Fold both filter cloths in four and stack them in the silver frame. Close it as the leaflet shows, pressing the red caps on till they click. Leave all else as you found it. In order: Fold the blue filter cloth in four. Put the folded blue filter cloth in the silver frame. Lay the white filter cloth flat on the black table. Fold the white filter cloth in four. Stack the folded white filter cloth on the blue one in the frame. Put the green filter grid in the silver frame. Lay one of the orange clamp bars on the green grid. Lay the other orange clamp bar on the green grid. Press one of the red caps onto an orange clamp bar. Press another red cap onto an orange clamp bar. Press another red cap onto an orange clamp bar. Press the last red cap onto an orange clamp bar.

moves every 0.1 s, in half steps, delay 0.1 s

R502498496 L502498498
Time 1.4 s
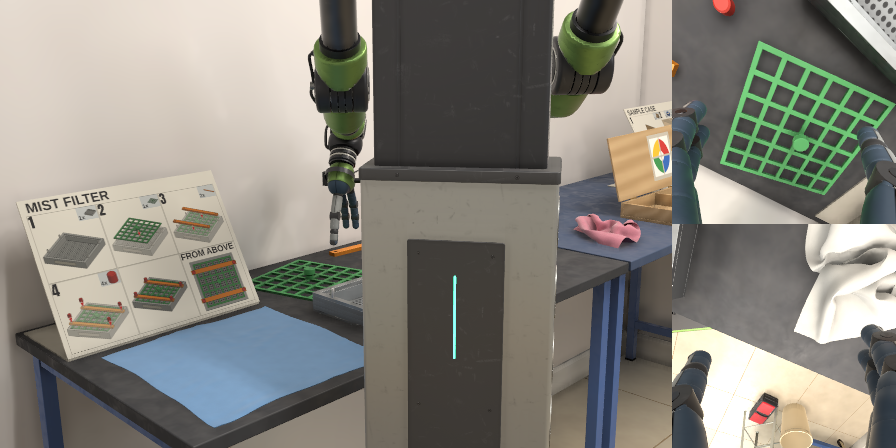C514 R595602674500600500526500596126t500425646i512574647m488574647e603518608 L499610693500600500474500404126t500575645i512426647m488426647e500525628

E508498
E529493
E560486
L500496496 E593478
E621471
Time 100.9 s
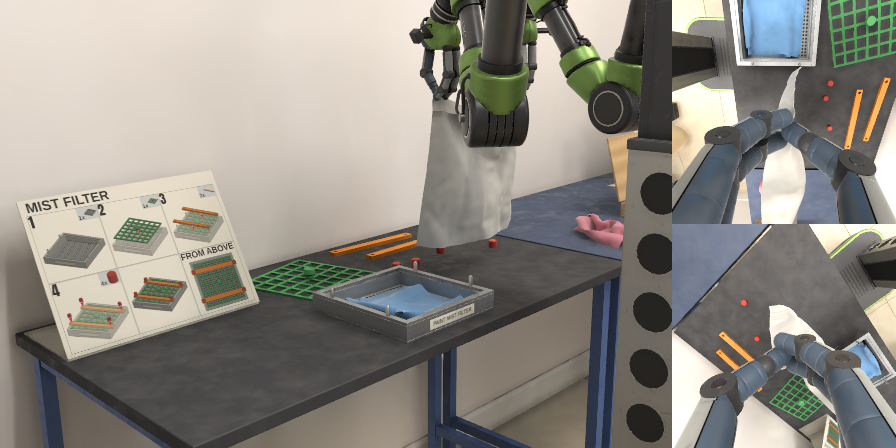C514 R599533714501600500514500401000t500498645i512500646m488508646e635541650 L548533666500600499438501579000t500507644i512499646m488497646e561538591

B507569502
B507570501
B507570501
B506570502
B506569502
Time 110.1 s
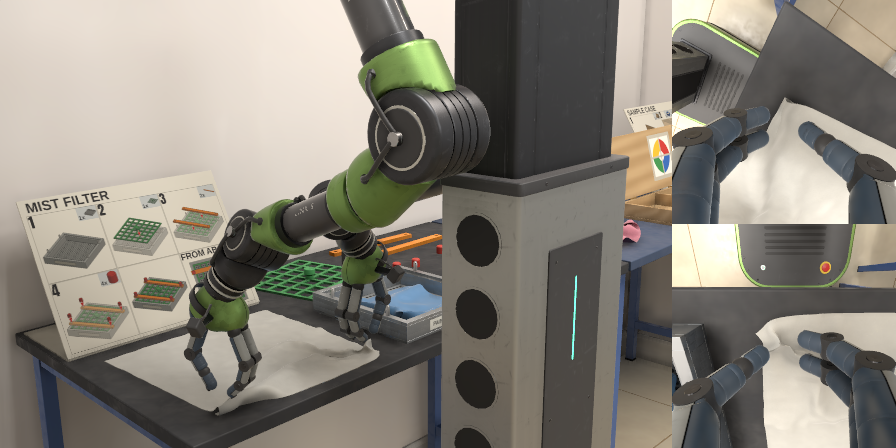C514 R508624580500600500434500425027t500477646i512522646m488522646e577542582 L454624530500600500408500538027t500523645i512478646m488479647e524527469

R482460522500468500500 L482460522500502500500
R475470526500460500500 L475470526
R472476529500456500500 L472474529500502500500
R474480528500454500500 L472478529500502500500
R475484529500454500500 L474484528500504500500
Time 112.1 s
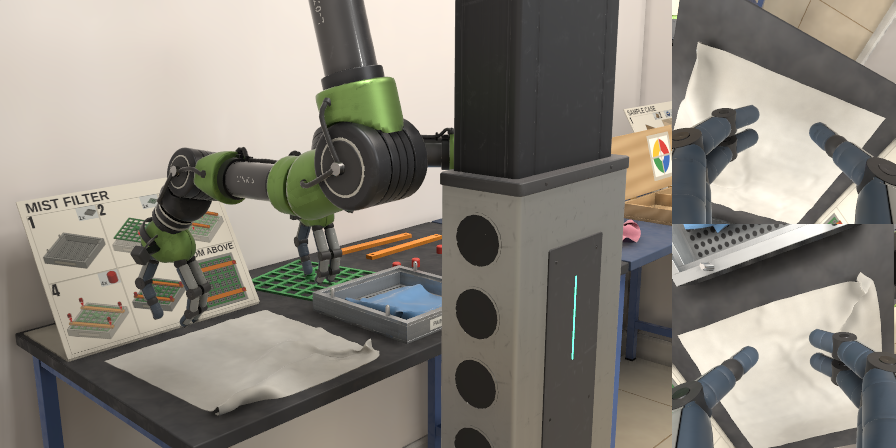C514 R486606604500600500555500416044t500469646i512530646m488530646e581541579 L431606554500600500411500545044t500531645i512470647m488470647e508538485

R489492514501480501500 L488490513500502500500
hold
R501498499 L501498501
hold
hold
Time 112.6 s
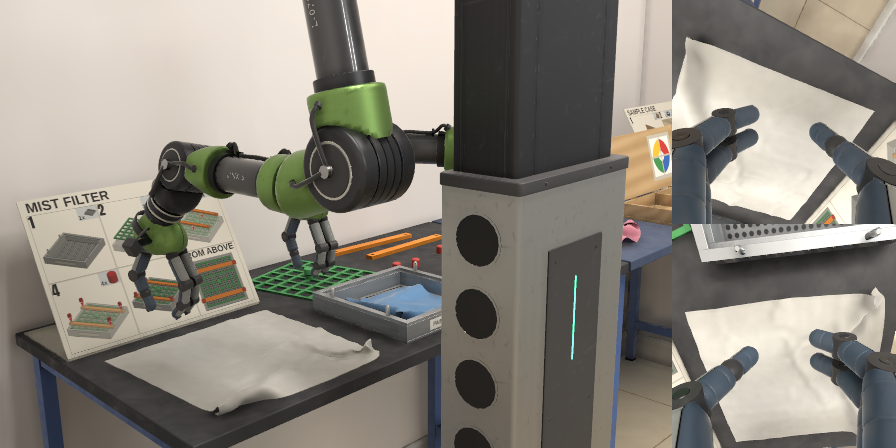C514 R483604607500600500567500426044t500469646i512530646m488530646e580541579 L428604557501600500411500546044t500531645i512470647m488470647e505539488

hold
R501508499 L503508497
R501548490500498500500 L510548493500506500500
R501592482 L517592488500510500500
R502616480500496500500 L520616488500512500500
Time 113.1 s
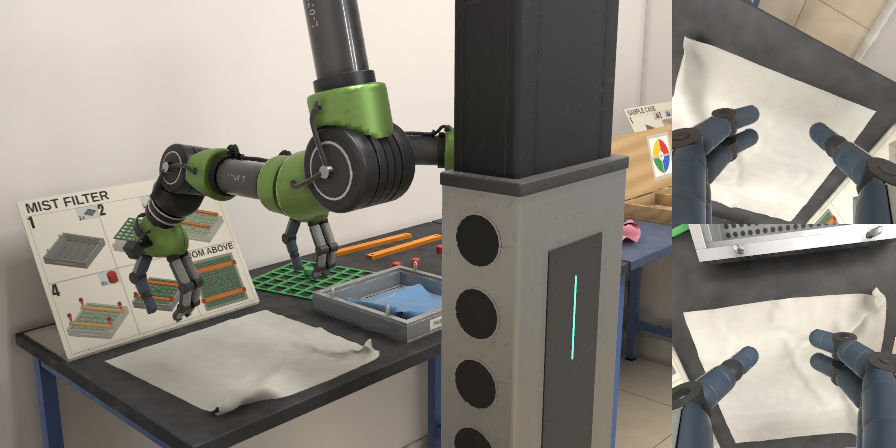C514 R483607607500600500567500426044t500469646i512530646m488530646e580541579 L429607557500600500412500547044t500531645i512470647m488470647e505539488

R504614484 L515612490501510501500
R503600491 L508598494
R501584496 L506584497
R501558499 L504558498
R501530499 L503532500
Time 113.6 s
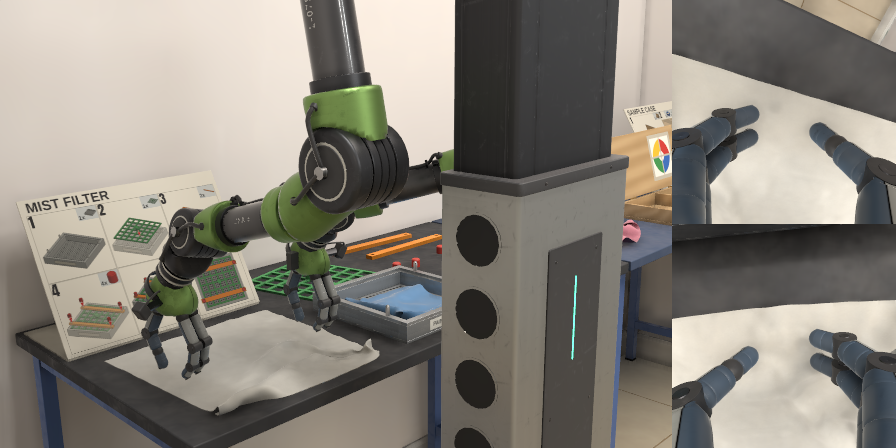C514 R483631604501600500569500427044t500469646i512530646m488530646e574542580 L431631555500600500415500552044t500531645i512470647m488470647e503540490

R504514498 L501514499
R503508497 L503508497
R503510500
Rt500505500i500497501m500497501 Lt500496500i500503500m500504500
R503506500i500496501m500496501 Lt500495500i500504500
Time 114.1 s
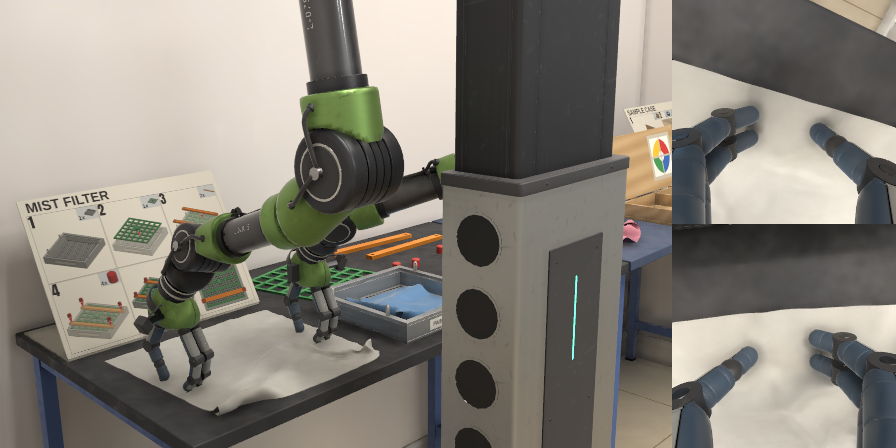C514 R483634604500600500569500427044t500468646i512529646m488530646e572542580 L432634555500600501415500552044t500532645i512471646m488470646e501540492

L501506499m500504500
Rt500506500i500496500m500495500 Lt500495500i500504500m500504500
R501506501t500505500i500495500m500495500 Lt500495500m500504500
Rt500506500m500495500 Li500503501m500504501
Rt500506499i500496500m500496500 Lt500496501i500503501m500504501
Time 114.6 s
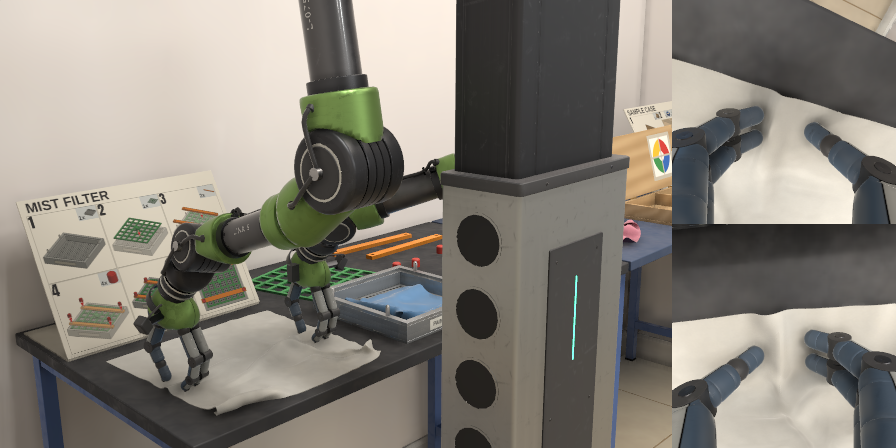C514 R483634604500600500569500427033t500474646i512525646m488525646e573542580 L431634555500600501415499552034t500526645i512475646m488475646e502540491

Rt500506500i500496501m500496501 Lt500496501i500503501m500504501
Rt500505500i500496501m500496501 L503508497t500495500i500504500m500505500
Rt500504500m500496500 L503508497t500494500i500505500m500505500
Rt500505500i500495500m500495500 Lt500494500m500505500
Rt500505500i500495500m500495500 L503506497t500495500i500504500m500505500
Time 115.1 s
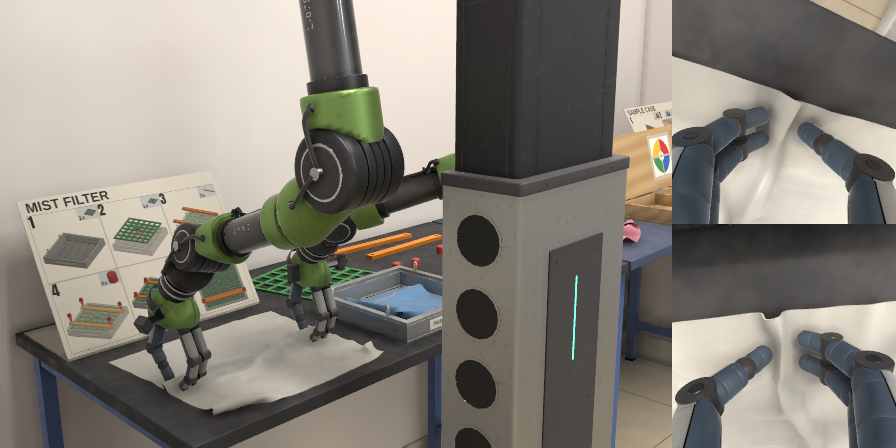C514 R483634604500600500569500427021t500481646i512520646m488520646e573542580 L431634555500600501415499552024t500521646i512479646m488480647e502540491

Rt500505500 Lt500495500i500504500m500505500
Rt500505500i500496500m500496500 Lt500495500i500504500m500505500
Rt500505500i500496500m500496500 Lt500496500i500504500m500504500
Rt500505500m500496500 L503508497t500496500m500504500
R504508498t500505500i500496501m500496501 Lt500496501i500503501m500504501
